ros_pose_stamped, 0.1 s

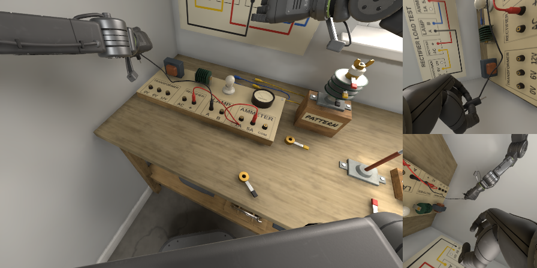R 560 -233 325, 91 -2 -41, 2 100 0, 14, tips 14 21 91, 14 58 91, 5 37 62, -8 34 56, -18 33 50. L 678 118 200, 64 46 -62, -59 80 -2, 2, tips 15 -28 91, 15 -48 92, 5 -37 53, -8 -36 47, -18 -35 43. Base. Camera 126 -12 483, 58 -9 -81, -15 -99 0
right_pose: {position: {x: 0.5596, y: -0.2334, z: 0.3245}, orientation: {x: 0.006, y: 0.840, z: -0.006, w: 0.543}}
right_gripper: {position: 0.0139}
right_thumb: {thumb_x: 0.0140, thumb_y: 0.0210, thumb_z: 0.0907}
right_index: {index_x: 0.0145, index_y: 0.0580, index_z: 0.0912}
right_middle: {middle_x: 0.0053, middle_y: 0.0370, middle_z: 0.0624}
right_ring: {ring_x: -0.0082, ring_y: 0.0340, ring_z: 0.0556}
right_little: {little_x: -0.0180, little_y: 0.0327, little_z: 0.0497}
left_pose: {position: {x: 0.6776, y: 0.1176, z: 0.2003}, orientation: {x: -0.284, y: 0.853, z: 0.130, w: 0.419}}
left_gripper: {position: 0.0018}
left_thumb: {thumb_x: 0.0147, thumb_y: -0.0282, thumb_z: 0.0905}
left_index: {index_x: 0.0153, index_y: -0.0480, index_z: 0.0919}
left_middle: {middle_x: 0.0050, middle_y: -0.0373, middle_z: 0.0529}
left_ring: {ring_x: -0.0083, ring_y: -0.0359, ring_z: 0.0467}
left_little: {little_x: -0.0184, little_y: -0.0347, little_z: 0.0431}
base: {forward: 0.0000, left: 0.0000, turn_left: 0.000}

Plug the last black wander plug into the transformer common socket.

right_pose: {position: {x: 0.5594, y: -0.2335, z: 0.3244}, orientation: {x: 0.007, y: 0.840, z: -0.006, w: 0.543}}
right_gripper: {position: 0.0144}
right_thumb: {thumb_x: 0.0146, thumb_y: 0.0202, thumb_z: 0.0902}
right_middle: {middle_x: 0.0053, middle_y: 0.0370, middle_z: 0.0623}
right_ring: {ring_x: -0.0082, ring_y: 0.0340, ring_z: 0.0551}
right_little: {little_x: -0.0181, little_y: 0.0333, little_z: 0.0495}
left_pose: {position: {x: 0.7068, y: 0.1172, z: 0.1299}, orientation: {x: -0.269, y: 0.824, z: 0.149, w: 0.476}}
left_gripper: {position: 0.0000}
left_thumb: {thumb_x: 0.0172, thumb_y: -0.0470, thumb_z: 0.0788}
left_index: {index_x: 0.0203, index_y: -0.0281, index_z: 0.0759}
left_middle: {middle_x: 0.0050, middle_y: -0.0374, middle_z: 0.0528}
left_ring: {ring_x: -0.0084, ring_y: -0.0351, ring_z: 0.0472}
left_little: {little_x: -0.0178, little_y: -0.0340, little_z: 0.0437}
base: {forward: 0.0001, left: 0.0001, turn_left: 0.001}
